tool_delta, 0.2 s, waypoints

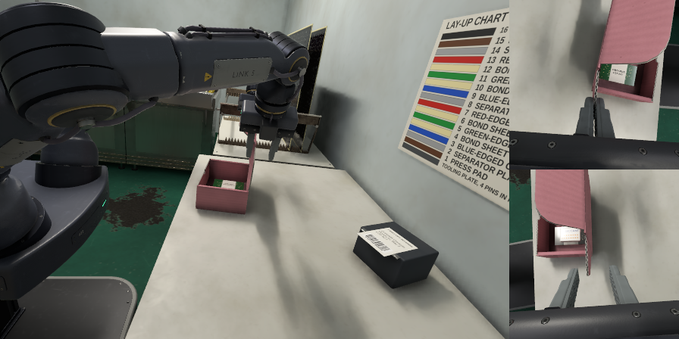R 40 192 584, -3 90 43, 100 1 4, 41. L 25 222 872, 4 90 -43, -99 -2 -13, 2. Base. Camera 392, 5 37 93, 99 -14 0

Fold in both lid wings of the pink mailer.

R500492523499501504495 L500500500500500500501 B500500500
